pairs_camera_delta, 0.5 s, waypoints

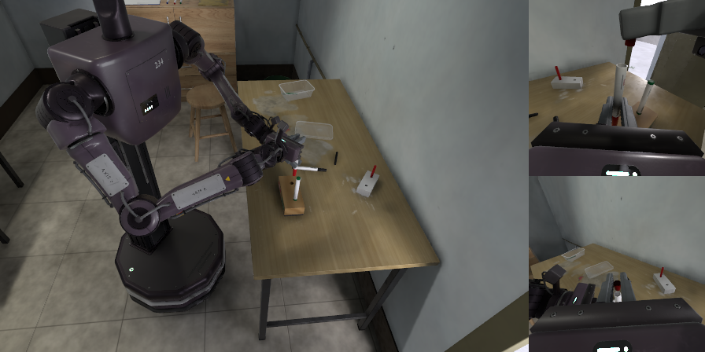R 116 -124 1045, 59 -35 73, 79 45 -42, 12. L 113 -47 1127, 72 67 -21, -64 51 -57, 13. Base. Camera 1614, 3 -71 -71

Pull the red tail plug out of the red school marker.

R: position x=-27 y=+25 z=-4 rotation rx=-3.4 ry=+0.6 rz=+4.9 grip=-12 | L: position x=+34 y=-102 z=+113 rotation rx=-16.9 ry=-27.8 rz=-10.4 grip=-13 | base forward=+0 left=+0 turn_left=+0.0
